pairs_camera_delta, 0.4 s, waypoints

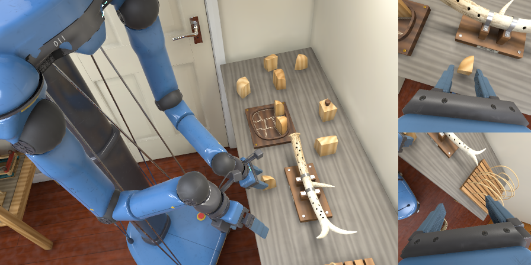R 129 252 870, 64 56 53, 64 -1 -77, 94. L 224 170 1195, 66 31 68, 23 78 -58, 49. Base. Camera 1130, -17 -62 -77

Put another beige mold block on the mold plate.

R: position x=+0 y=+0 z=+0 | L: position x=+22 y=+10 z=+23 rotation rx=-0.3 ry=+0.3 rz=-0.1 | base forward=+0 left=+0 turn_left=+0.0
